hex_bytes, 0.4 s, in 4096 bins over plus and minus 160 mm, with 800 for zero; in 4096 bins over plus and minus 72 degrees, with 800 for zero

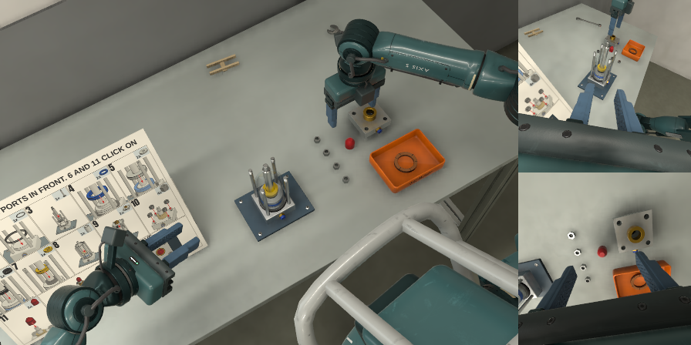R 95 906 624, -1 100 0, 88 1 48, 86. L -214 790 310, 58 47 66, 75 1 -66, 30. Base. Camera 1019, -10 88 47, 99 11 0

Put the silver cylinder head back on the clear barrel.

895A9EA1F80080080037D800800800800800800B98800800800
